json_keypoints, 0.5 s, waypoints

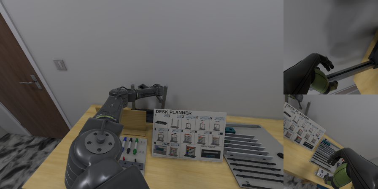R 502 -174 425, 0 0 -100, 70 71 0, 36, tips 15 21 124, 24 72 125, 6 73 125, -10 40 66, -22 39 60. L 413 702 217, -70 54 -48, -60 -80 -3, 36, tips 15 -21 124, 23 -72 125, 6 -72 125, -10 -40 66, -22 -39 60. Base. Head 58 33. Camera 71 77 675, 44 71 -55, 85 -53 0
{"right": {"points": [501.5, -174.6, 545.2, 482.1, -194.4, 425.2, 521.4, -154.5, 425.3], "thumb": [15.2, 21.5, 124.3], "index": [23.8, 72.4, 125.4], "middle": [6.0, 72.5, 125.4], "ring": [-9.7, 40.2, 66.0], "little": [-21.6, 39.2, 59.6]}, "left": {"points": [496.4, 637.3, 274.3, 395.9, 679.1, 216.4, 429.5, 724.3, 218.0], "thumb": [15.0, -21.0, 124.4], "index": [23.2, -72.4, 125.3], "middle": [6.3, -72.1, 125.0], "ring": [-9.9, -40.0, 66.1], "little": [-21.6, -39.4, 59.5]}, "base": [0.0, 0.0, 0.000], "head": [1.013, 0.574]}

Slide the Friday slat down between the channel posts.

{"right": {"points": [501.0, -174.8, 545.4, 481.6, -194.4, 425.3, 520.9, -154.6, 425.5], "thumb": [15.2, 21.7, 124.3], "index": [23.8, 72.6, 125.4], "ring": [-9.8, 40.2, 65.6], "little": [-21.4, 39.2, 59.5]}, "left": {"points": [517.9, 555.4, 352.9, 427.1, 589.1, 276.6, 460.3, 634.8, 278.3], "thumb": [14.9, -21.1, 124.4], "index": [23.2, -72.2, 125.3], "middle": [6.3, -72.5, 125.0], "ring": [-9.9, -39.9, 66.1], "little": [-21.5, -39.5, 59.4]}, "base": [-0.1, 0.0, 0.000]}
